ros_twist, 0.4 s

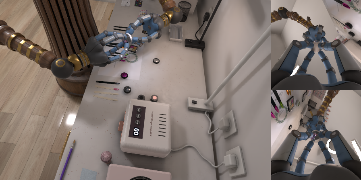R 635 -9 907, 1 100 0, 33 0 94, 32, tips 0 -27 180, 26 0 179, 0 26 179, -25 1 179. L 634 47 909, 1 -100 -1, 10 1 -99, 26, tips 0 24 177, 24 0 177, -1 -22 177, -25 1 177. Camera 1131 -360 1442, -40 38 -84, 61 79 7

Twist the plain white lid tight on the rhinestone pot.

right_twist: {linear: {x: 0.001, y: 0.029, z: -0.001}, angular: {x: 0.00, y: 0.00, z: 0.00}}
right_gripper: {position: 0.021}
right_thumb: {thumb_x: 0.000, thumb_y: 0.004, thumb_z: -0.001}
right_index: {index_x: -0.003, index_y: -0.002, index_z: -0.002}
right_middle: {middle_x: -0.002, middle_y: -0.003, middle_z: 0.001}
right_ring: {ring_x: 0.000, ring_y: 0.000, ring_z: 0.000}
left_twist: {linear: {x: 0.000, y: -0.028, z: 0.000}, angular: {x: 0.00, y: 0.00, z: 0.00}}
left_gripper: {position: 0.011}
left_thumb: {thumb_x: 0.000, thumb_y: 0.000, thumb_z: 0.000}
left_index: {index_x: 0.002, index_y: 0.000, index_z: 0.001}
left_middle: {middle_x: 0.000, middle_y: 0.000, middle_z: 0.000}
left_ring: {ring_x: -0.003, ring_y: 0.000, ring_z: 0.002}
